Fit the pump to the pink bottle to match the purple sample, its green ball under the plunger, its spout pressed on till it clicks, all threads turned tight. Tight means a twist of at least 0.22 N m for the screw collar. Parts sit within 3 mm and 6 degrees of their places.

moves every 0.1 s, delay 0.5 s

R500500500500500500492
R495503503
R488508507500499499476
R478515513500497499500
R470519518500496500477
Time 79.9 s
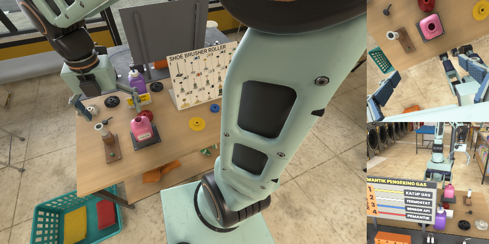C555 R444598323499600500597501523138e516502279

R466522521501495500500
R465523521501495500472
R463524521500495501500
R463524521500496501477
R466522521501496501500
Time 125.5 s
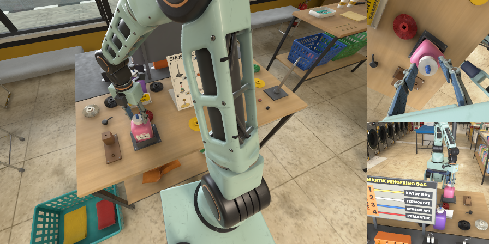C555 R449635348500600500599500489058e507513307

R500500500500446500500
R500501500500446500500e513507514
R500501500499445499500
R501500501499446499500
R500500500499445500500
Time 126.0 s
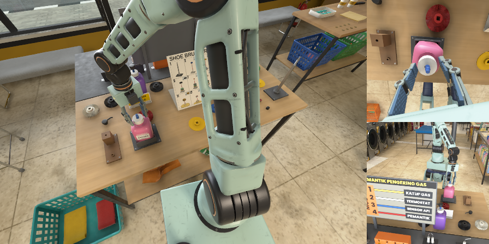C555 R449635348501600500559500581058e512515314

R500501500499445500500
R499501500499447500500e514513517
R500500500500447500500
R500500500500450500500
R500500500500469499500
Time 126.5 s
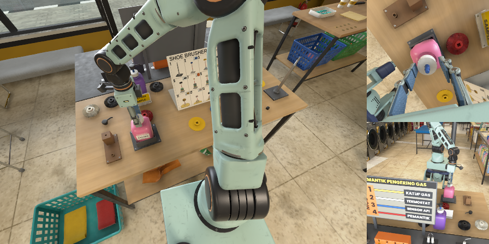C555 R449635348500600500460500592058e519519321

R500500500500490499500
hold
R500500500500500500479
hold
hold
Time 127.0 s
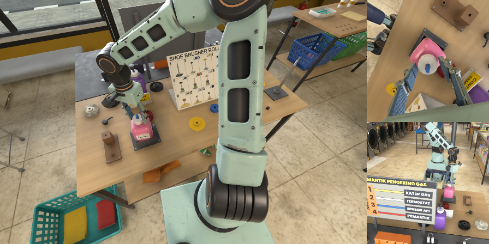C555 R449635348500600500402500519058e525526328

hold
hold
hold
R500500500500504500500
R500501500500523501500
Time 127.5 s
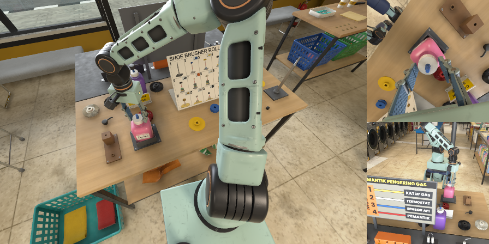C555 R449635348500600501401500515046e525526329

R500501500500544501500e492490490
R500501500501554501500
R500500500501555501500
R500500500501555501500
R499500500501554500500
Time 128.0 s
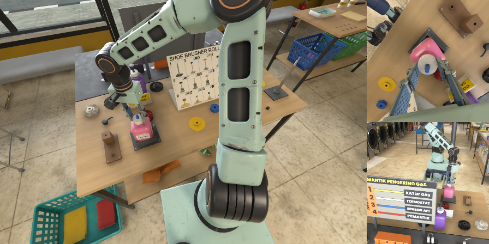C555 R449635348500600501402500522045e524524327

R499500501502553500500
R499500501502554500500e489492486
R499500501502554500500
R500500501502555500500
R500500502502555500500
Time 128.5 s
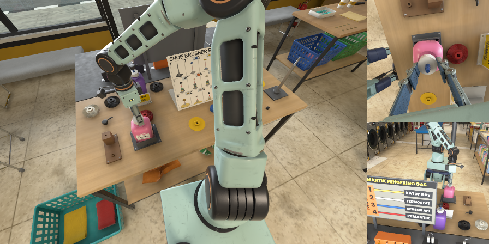C555 R449635348500600499467501594045e517518320

R500500502502555500500
R500500502502553499500
R501501501502555499500
R501501500502555499500
R502501500501554499500e492498492
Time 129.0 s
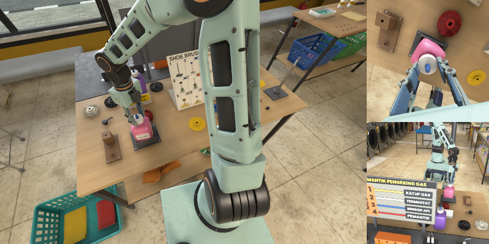C555 R449635348500600498565501576045e511515313

R501501500500554499500
R501501500500554499500
R501501500500555499500
R501501499501554500500
R501501500501553500500
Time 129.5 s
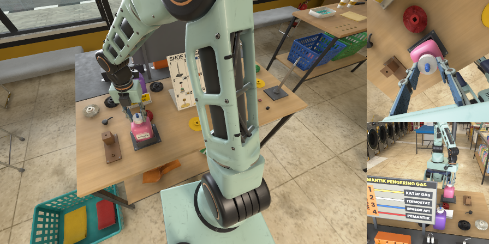C555 R449635348499600500598501482045e506512306

R500500500500550500512
R500500500500531500500
R500500500500511499500
hold
hold
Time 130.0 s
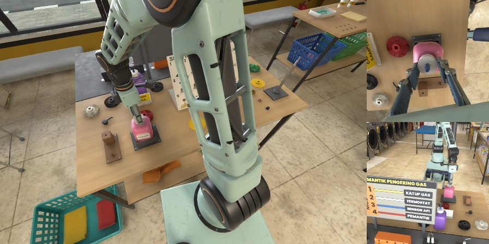C555 R449636348499600500535500406045e501511301

hold
R500500500500477501500
R500500500500454501500
R500500500500446500500e511501510
R500501500500445500500
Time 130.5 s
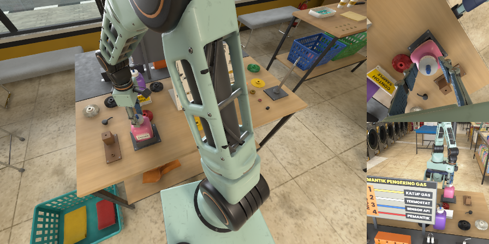C555 R449636348500600499497499400057e499512300

R500501501499446500500
R500500500499447500500
R500500500499445500500
R501500500499446500500
R500500500499447500500
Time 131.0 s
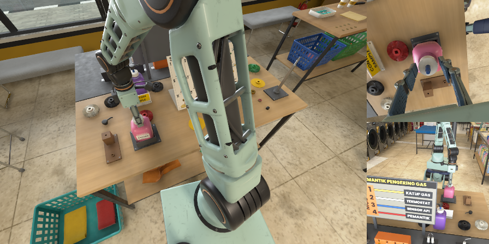C555 R449636348500600500559500420057e503512304

R500500500499445500500e512504513
R500500500499446501500
R500500501499446501500
R500501500500446500500
R500500500500446500500
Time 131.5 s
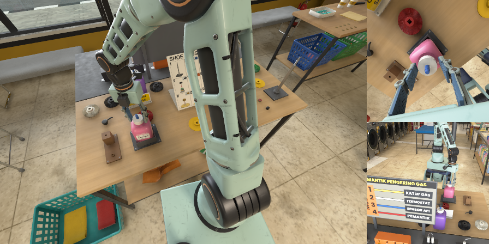C555 R449636348500600499600500510057e508513309

R500500500499447500500e512509515
R500500500499447500500
R500501500499446500500
R500501500500445500500
R500500501500447500500e513512516
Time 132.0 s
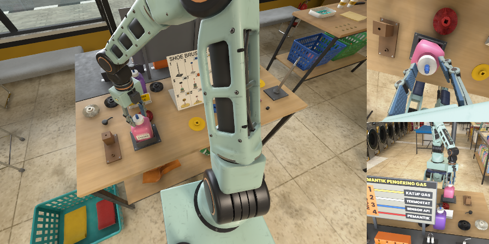C555 R449636348500600499541501591057e514516316

R500500500499446500500
R500501500499446500500
R500501500499450500500
R500500500500468500500
R500500500500489500500
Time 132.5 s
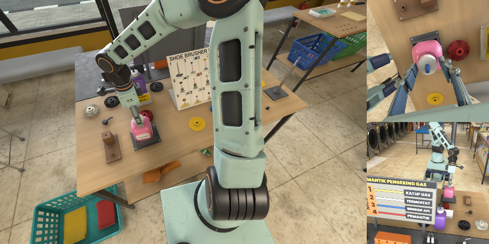C555 R449636348501600500442501582057e521522324

hold
R500500500500501500480
hold
hold
hold
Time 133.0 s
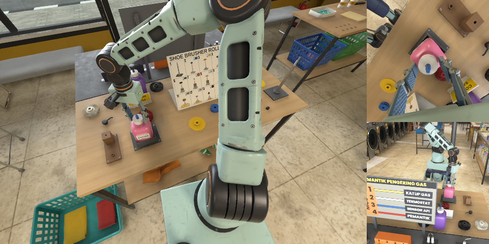C555 R449636348501600500401501515057e525527329

hold
hold
R500500500500504500490
R500500500500523500500
R500500500500543500500
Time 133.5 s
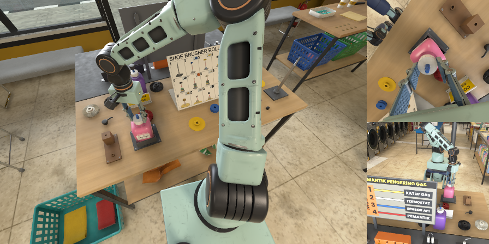C555 R449636348501600500401501516045e525526329

R500500500501553500500e489488487
R500500500501555500500
R500500500501554500500
R499500500501554500500
R499500500501553500500
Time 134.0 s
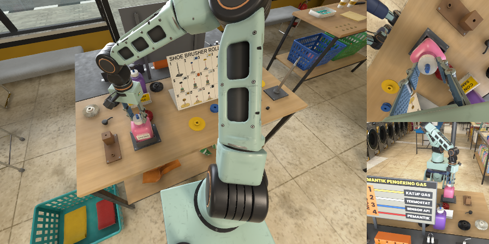C555 R449636348501600499408501539045e523524327

R499500501502554499500
R500500501502554499500
R500500501502555500500
R500500501502554499500e491494488
R500500502502554499500
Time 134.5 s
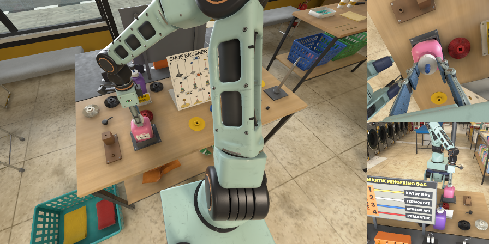C555 R449636348500600498487502599045e516518319

R501500502502554499500
R501500501502553499500
R502501501502554499500
R502501501501554499500
R502500501501554498500
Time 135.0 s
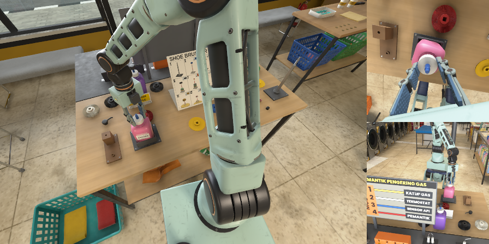C555 R449636348500600498580502561045e510515312

R502500500501554498500
R502500499501553498500
R502500499501554499500
R501501500501555499500
R501501500500551499512e493500495
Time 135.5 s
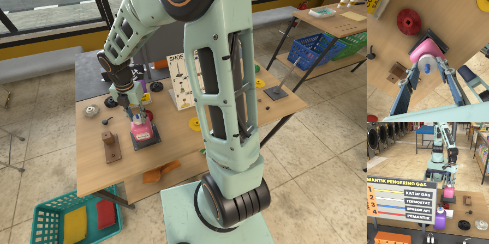C555 R449636348498600499593501462045e504512306

R500500500500532499500
hold
hold
hold
R500500500500500500500
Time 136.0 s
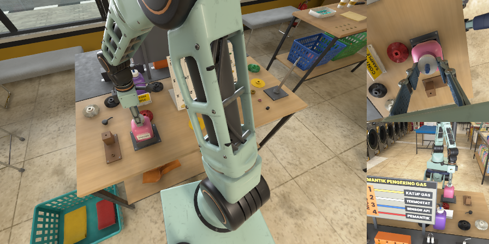C555 R449636348499600500515500401045e500512301

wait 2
R500500500500478500500
R500500500500456500500
R501501500500449500500
R501501500500448500500
R500500500500449500500
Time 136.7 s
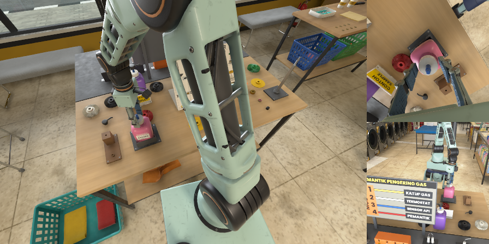C555 R449636348500600500497500400057e499512301

R500500500500448500500
R500500500500449499500e510503511
R500500501500448499500
R500500501499448500500
R500500500499448500500
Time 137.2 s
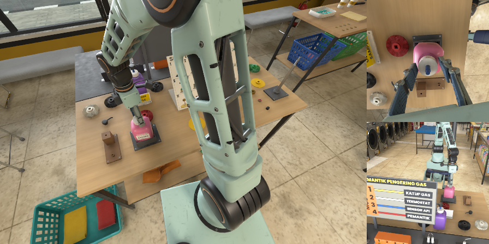C555 R449636348499600500571501430057e503512304

R500500500500448500500
R500500500500449500500
R500500500499449500500
R500501500499448500500e512507515
R500501500500449500500
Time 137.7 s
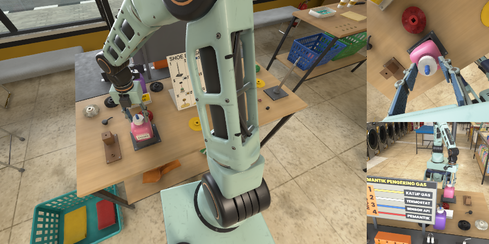C555 R449636348500600500598500522057e509513310

R500500500500449500500
R500500500500449499500e512509515
R500501501500449499500
R500500501500448500500
R500500500499449500500
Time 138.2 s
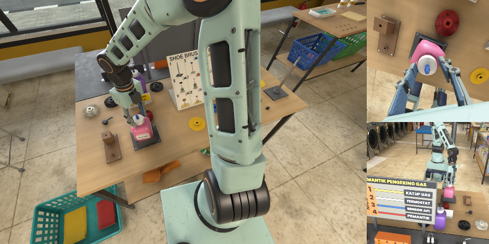C555 R449636348499600500536501593057e515516316

R500501499499449500500
R500501500500449500500e513514516
R500500500500448500500
R500500500500448500500
R500500501500448500500
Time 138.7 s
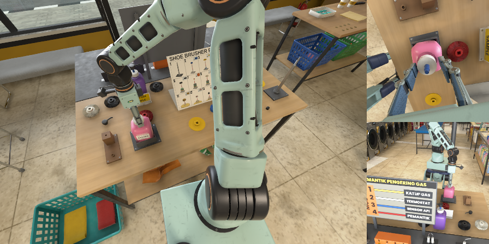C555 R449636348499600500441500581057e521521324

R500501500500448499500e510518516
R500501500500449499500
R500500500499452500500
R500500500499470500500
R500500500500490500500
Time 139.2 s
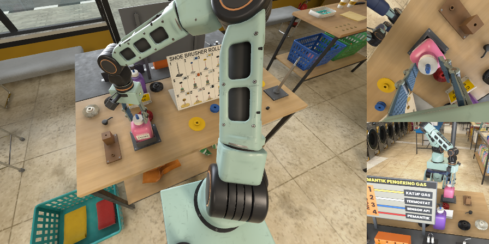C555 R449636348499600500400499495057e528529332

hold
R500500500500500500480
hold
hold
hold
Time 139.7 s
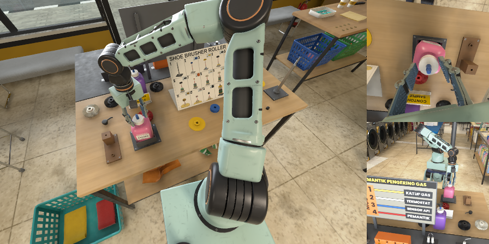C555 R449636348500600499431499428057e531536337

hold
hold
hold
hold
R500500500500522500500
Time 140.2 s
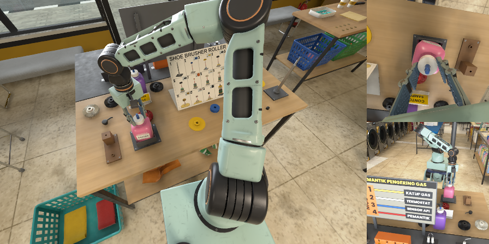C555 R449636348500600499431499428045e531536338

R500500500501545500500e492486489
R500500500501551500500
R500500500500551500500
R500500500500552500500
R500500500501552500500
R500500500501552500500
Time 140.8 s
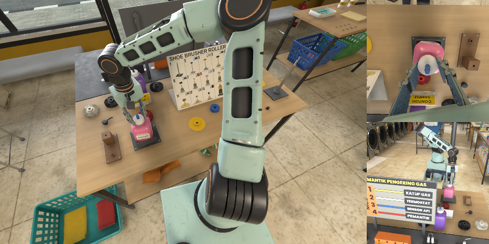C555 R449636348500600499411499455045e530533335

R500500500501552500500
R500500500501552500500e489489487
R500500500501551500500
R500500501501551500500
R499500501501552500500
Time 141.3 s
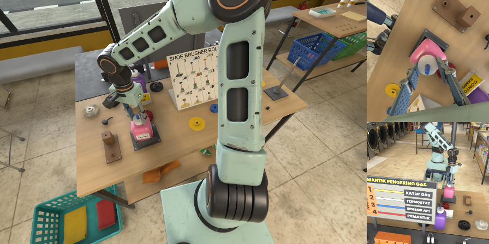C555 R449636348500600499413500549045e523524327

R499499501501552500500
R500499501501551500500
R500499501501552499500
R500500500502552499500
R501500500502551499500
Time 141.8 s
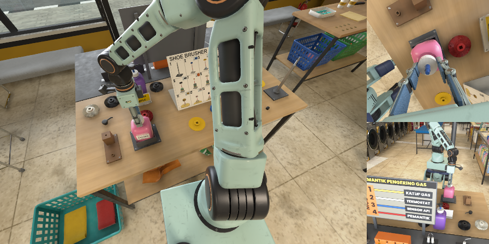C555 R449637348499600498495502600045e517518320

R501500501501552499500
R501499501500553499500e491497491
R501500500501552499500
R501500499501552499500
R501500499500551498500
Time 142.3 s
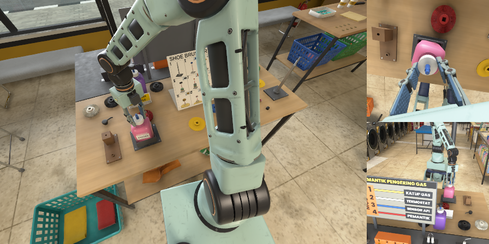C555 R449637348498600499580502560045e510514312

R501500500500551499500
R501500500500551499500
R500500500500552499500
R500500500500549499500
R500500499500536499500
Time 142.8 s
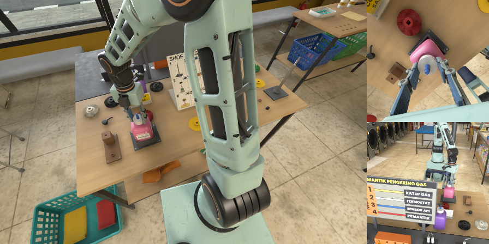C555 R449637348498600500593501464045e505513306

R500500499500525500500
R500499500500519500500
R500499500500517500500
R500500500500518500500
R500500500500497500500
